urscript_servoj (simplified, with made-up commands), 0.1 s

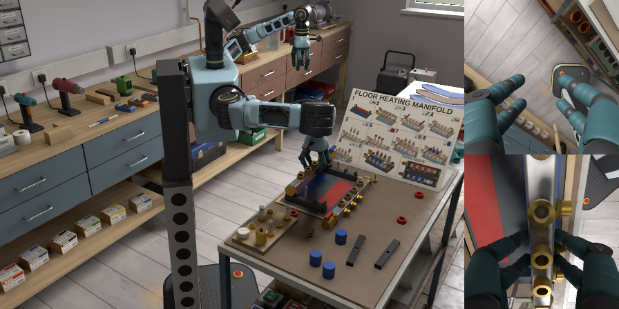R joints 100 44 -113 120 -92 73 121, 388 -134 74, -1 -1 -100, -71 71 0, 23, tips 19 -19 130, 19 20 130, -19 20 130, -19 -20 130. L joints 101 64 -74 92 -84 116 -60, 464 360 310, 0 0 -100, 0 -100 0, 40, tips 19 28 131, 19 -28 131, -19 -28 131, -19 28 131. Torso joints 734. Base. Camera -103 -1535 889, 12 88 -46, 99 -15 -2
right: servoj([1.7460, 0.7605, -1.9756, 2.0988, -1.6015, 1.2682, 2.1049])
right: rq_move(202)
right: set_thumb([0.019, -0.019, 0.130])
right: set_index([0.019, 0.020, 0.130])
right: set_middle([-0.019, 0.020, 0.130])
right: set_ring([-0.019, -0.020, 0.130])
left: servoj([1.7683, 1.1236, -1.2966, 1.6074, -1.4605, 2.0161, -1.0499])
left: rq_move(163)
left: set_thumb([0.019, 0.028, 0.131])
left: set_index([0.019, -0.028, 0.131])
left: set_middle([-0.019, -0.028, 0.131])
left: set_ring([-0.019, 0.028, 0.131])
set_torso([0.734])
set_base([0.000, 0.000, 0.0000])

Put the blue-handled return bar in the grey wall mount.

right: servoj([1.7449, 0.7579, -1.9756, 2.0977, -1.6019, 1.2684, 2.1070])
right: rq_move(236)
right: set_thumb([0.019, 0.007, 0.117])
right: set_index([0.019, -0.019, 0.106])
right: set_middle([-0.019, -0.019, 0.106])
right: set_ring([-0.019, 0.019, 0.107])
left: servoj([1.7678, 1.1259, -1.2964, 1.6099, -1.4600, 2.0155, -1.0495])
left: rq_move(162)
left: set_thumb([0.019, 0.028, 0.132])
set_base([0.000, 0.000, 0.0001])
